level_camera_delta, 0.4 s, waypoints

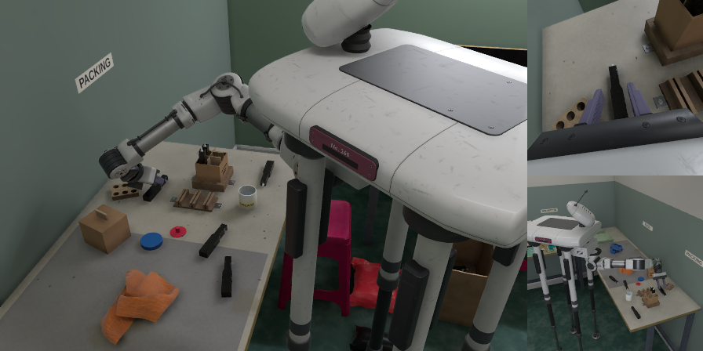R -356 869 1223, 23 71 66, 95 -1 -32, 42. Base. Camera 915, -1 57 82, 100 2 0

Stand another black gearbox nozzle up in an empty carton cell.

R508472520452500517496 B500500500
